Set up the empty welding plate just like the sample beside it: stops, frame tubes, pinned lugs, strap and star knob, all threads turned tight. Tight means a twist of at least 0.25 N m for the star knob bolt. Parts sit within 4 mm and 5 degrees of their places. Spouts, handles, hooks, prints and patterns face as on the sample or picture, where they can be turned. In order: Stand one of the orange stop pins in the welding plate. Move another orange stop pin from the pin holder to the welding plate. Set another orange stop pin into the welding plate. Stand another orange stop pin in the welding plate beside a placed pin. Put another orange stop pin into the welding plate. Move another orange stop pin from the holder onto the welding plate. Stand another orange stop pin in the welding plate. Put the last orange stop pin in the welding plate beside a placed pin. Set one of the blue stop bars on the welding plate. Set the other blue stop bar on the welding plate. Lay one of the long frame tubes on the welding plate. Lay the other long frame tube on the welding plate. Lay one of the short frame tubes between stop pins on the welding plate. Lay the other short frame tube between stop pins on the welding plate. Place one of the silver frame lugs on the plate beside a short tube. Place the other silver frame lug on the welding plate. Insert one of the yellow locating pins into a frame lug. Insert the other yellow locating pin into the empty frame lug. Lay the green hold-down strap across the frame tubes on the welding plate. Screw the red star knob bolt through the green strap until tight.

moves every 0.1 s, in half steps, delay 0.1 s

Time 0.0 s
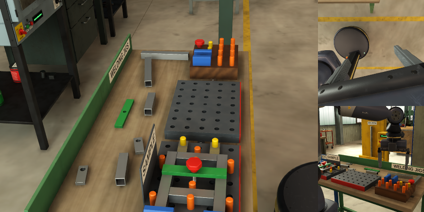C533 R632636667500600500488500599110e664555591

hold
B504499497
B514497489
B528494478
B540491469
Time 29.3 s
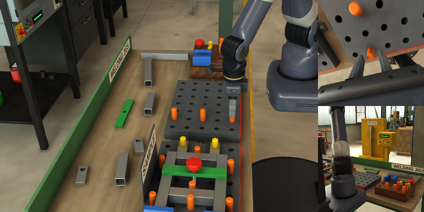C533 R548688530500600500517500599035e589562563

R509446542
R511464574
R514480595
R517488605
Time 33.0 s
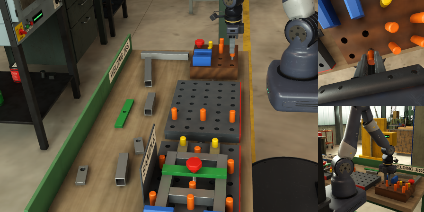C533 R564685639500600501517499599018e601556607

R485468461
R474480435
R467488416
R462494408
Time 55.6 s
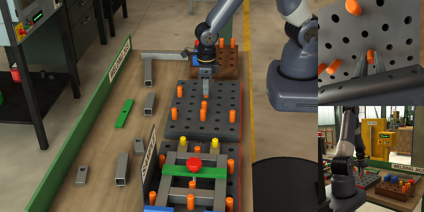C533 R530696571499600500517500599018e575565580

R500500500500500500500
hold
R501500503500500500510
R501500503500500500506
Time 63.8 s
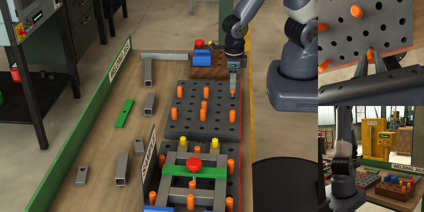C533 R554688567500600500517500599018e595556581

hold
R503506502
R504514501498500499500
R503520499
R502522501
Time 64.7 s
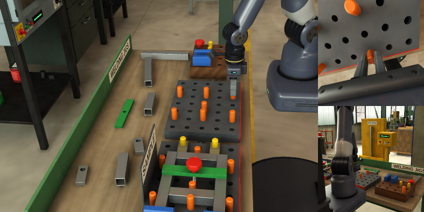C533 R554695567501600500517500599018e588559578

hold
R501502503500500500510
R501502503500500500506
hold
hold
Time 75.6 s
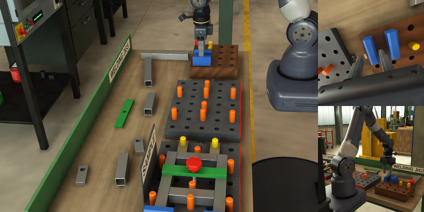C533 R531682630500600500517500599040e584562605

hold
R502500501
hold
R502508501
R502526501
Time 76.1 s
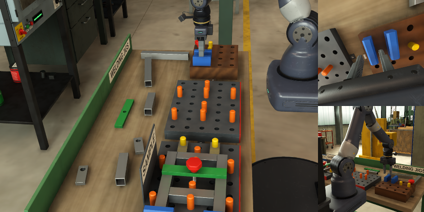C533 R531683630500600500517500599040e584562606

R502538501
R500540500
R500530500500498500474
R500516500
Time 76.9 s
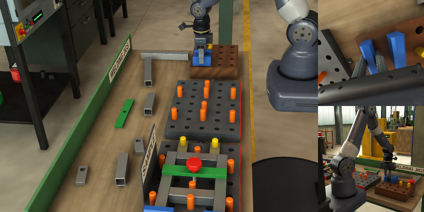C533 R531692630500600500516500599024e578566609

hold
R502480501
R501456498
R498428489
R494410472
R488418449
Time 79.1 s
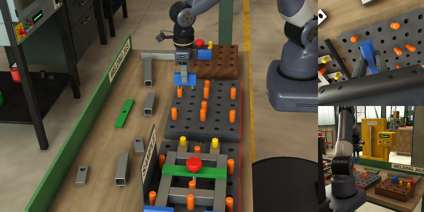C533 R508670545500600500516500599024e575567570

R478540414
R483560431
R488572453
R494564477
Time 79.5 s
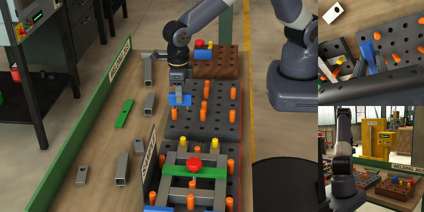C533 R504679529500600500516500599024e568574562

R498544492
R502520501
hold
hold
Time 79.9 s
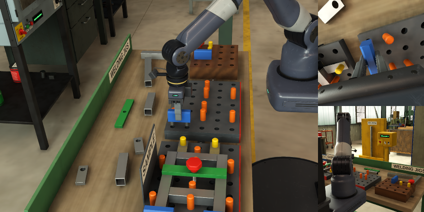C533 R503690525500600500516500599024e563580558

R502494501
R502496501
R502502501
R502510501501500498500
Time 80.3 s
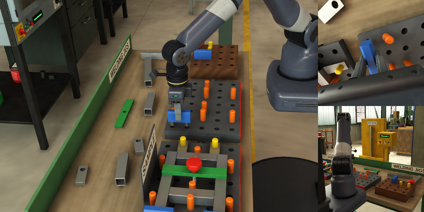C533 R503691525500600500516500599024e563580558

R502514501
R502518501
R502518501
R502516501
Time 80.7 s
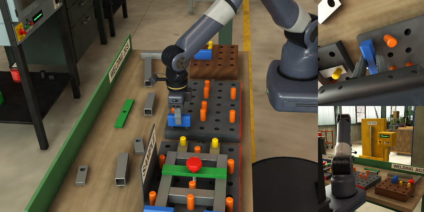C533 R503695525501600501516499599024e561582557

R503508502
hold
hold
R502500501500500500510
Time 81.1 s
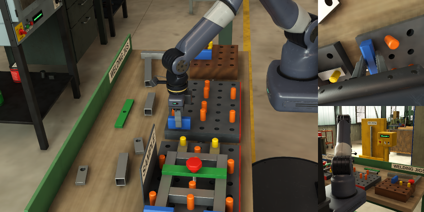C533 R503697525501600500516500599024e560583556

R502500501500500500505
hold
hold
R503496502500500500511
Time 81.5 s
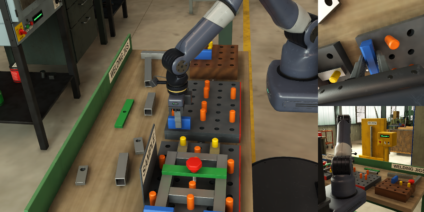C533 R503697525501600500516500599029e560584556

R502478501
R502454504
R503436509
R507432522
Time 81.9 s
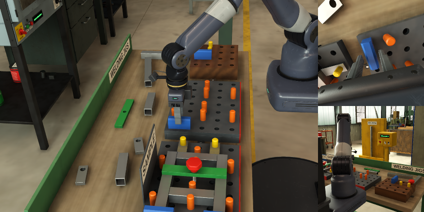C533 R503691525501600500516500599040e562581557

R515442553
R523458585
R528476600
R528488602
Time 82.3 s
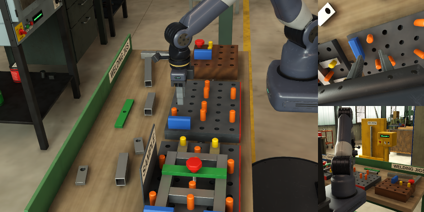C533 R507679542501600500516500599040e571570568

R528494602
R528496602
R529498605
R529500605
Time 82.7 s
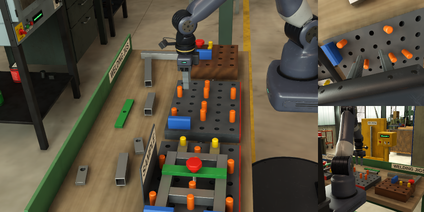C533 R513679564501600500516500599040e576565579

R527500604
R527498604
R527498604
R528498602
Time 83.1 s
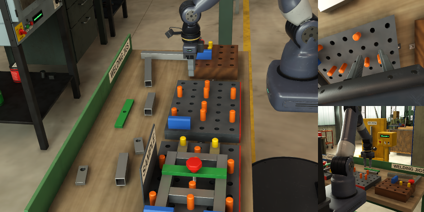C533 R519679587501600500516500599040e581562588

R527500604
R527500604
R527500601
R527498604502502501500
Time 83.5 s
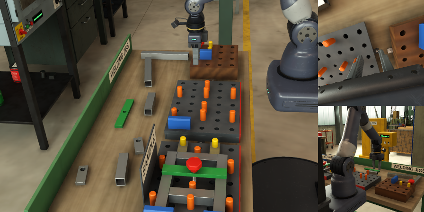C533 R524679607501600500516500599040e583561595

R527498604
R526500603
R525506600
R525510596500500500500
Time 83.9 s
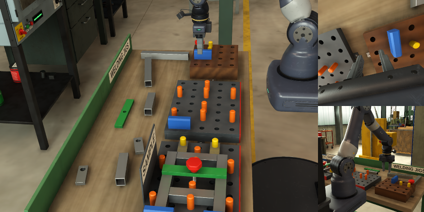C533 R531679633500600500517500599040e586561606

R519514573
R511516545
R506512520
R503502507
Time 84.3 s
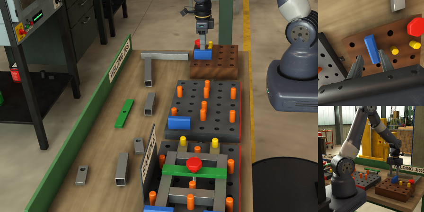C533 R534682644500600500517500599040e584563612

hold
hold
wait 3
R499500497
hold
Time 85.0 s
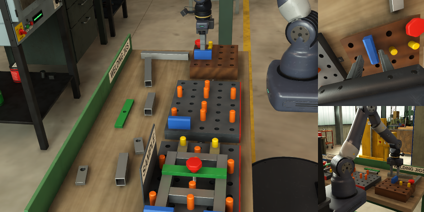C533 R534682644500600500517500599040e584563612

hold
hold
R502518504
R500536507500498500500
R501542506
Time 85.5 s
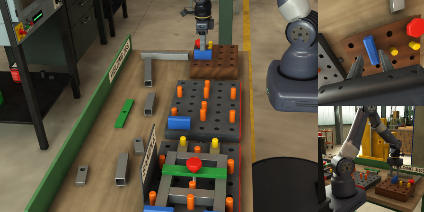C533 R534684644500600500517500599040e584564612

R501536503502500501474
R500524500
R501510498
hold
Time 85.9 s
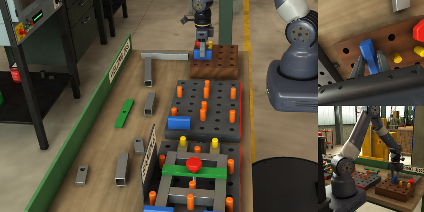C533 R533692645500600501517499599024e579567616

hold
R503480499
R502454497
R502424487
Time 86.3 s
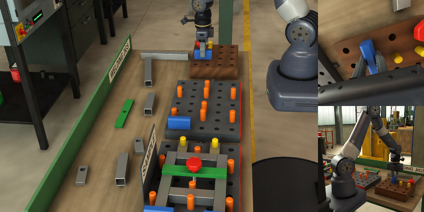C533 R534691645500600500517500599024e580567615

R503406471
R506416444
R506438418
R507460402
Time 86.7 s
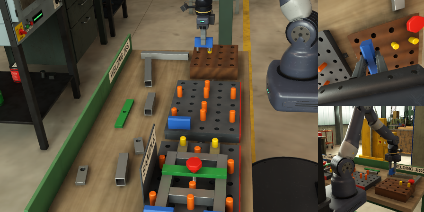C533 R534674638500600501517499599024e590559606

R507474395
R508488393
R507494395
R507498392
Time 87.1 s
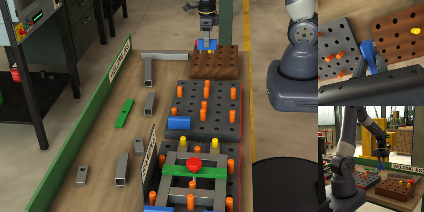C533 R535668613500600501517499599024e600555594

R507498392
R507498392
R507496395
R507498392
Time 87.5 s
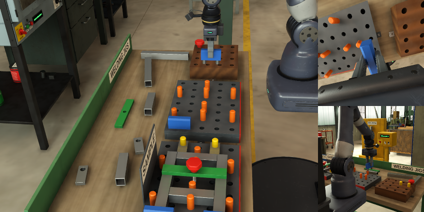C533 R536668592500600501517499599024e602554589

R507498392
R506498393
R507498392
R507496392
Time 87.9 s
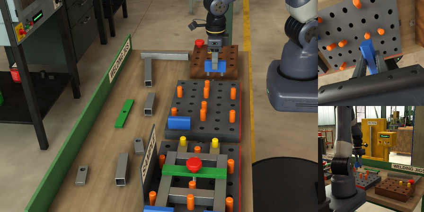C533 R538668568500600501517499599024e601555584

R506498393
R504502392
R504508395
R505522398
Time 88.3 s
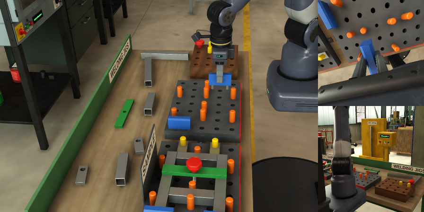C533 R539669544500600501517499599024e597556576

R505540405
R504562421
R501576443
R501568469
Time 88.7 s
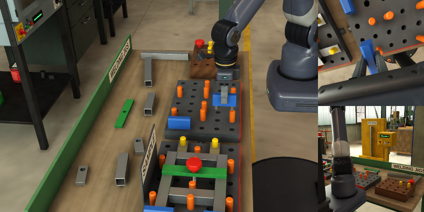C533 R540680522500600501517499599024e587564560

R500550488
R501524498
hold
hold
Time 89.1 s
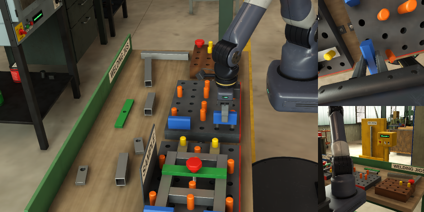C533 R540690519500600501517499599024e583567556

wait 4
R501496503
hold
hold
hold
R500504500
R500514500499500497500
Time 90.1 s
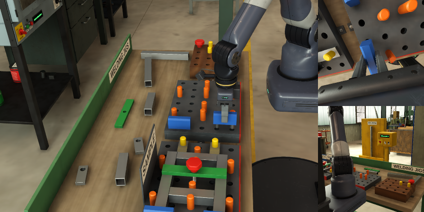C533 R540690519500600500517500599024e583567556

R500524500
R499528502
R502518501
hold
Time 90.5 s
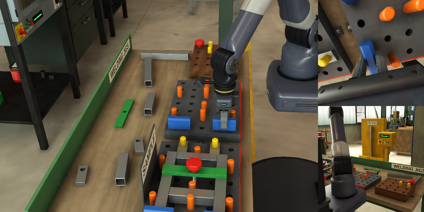C533 R540697519501600500517499599024e579571553

R502496501
hold
R501500503499500502510
R501500503499500502505
hold
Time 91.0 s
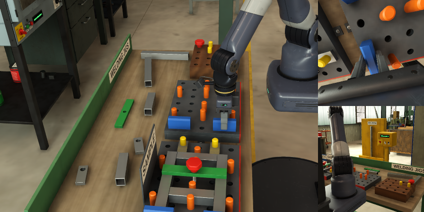C533 R540697519501600500517500599031e579571553

hold
R502496501500500500517
R502478501
R502458501
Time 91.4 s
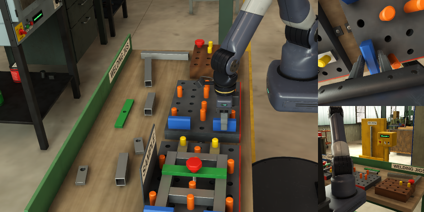C533 R540695519501600500517500599044e580570554

R501452506
R498454513
R491466542
R486478572
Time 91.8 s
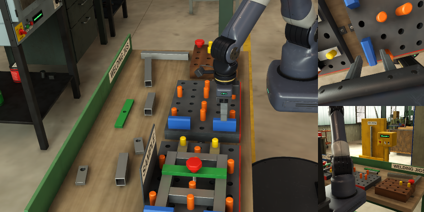C533 R539686523501600500517500599046e585565560

R481486591
R478492598
R478496603502502501500
R478498603
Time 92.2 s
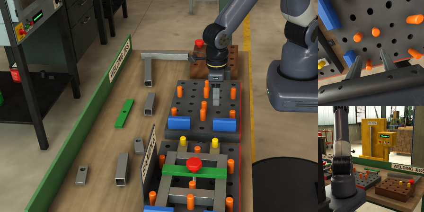C533 R535684541501600499517500599046e585562568

R478498606
R478498603
R478500603
R478500603500502500500
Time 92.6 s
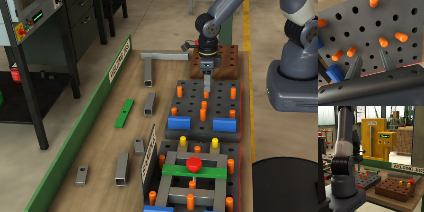C533 R530684564500600500517500598046e584561578

R478500603
R478498603
R478498603
R477500604
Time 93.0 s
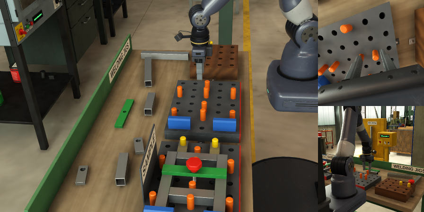C533 R524684589501600499518501598046e581561589

R477500600
R476498602502502501500
R475498603
R478498603
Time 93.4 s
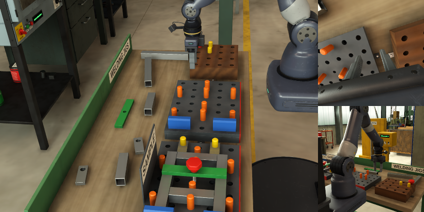C533 R519684609500600499519500598046e578563596

R479500601
R477500600
R476498602
R477498600502502501500
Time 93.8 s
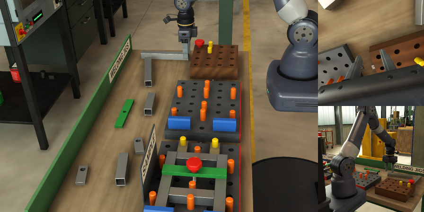C533 R514684632500600500519500598046e574567607

R479500601
R479502601
R477506600
R477514600
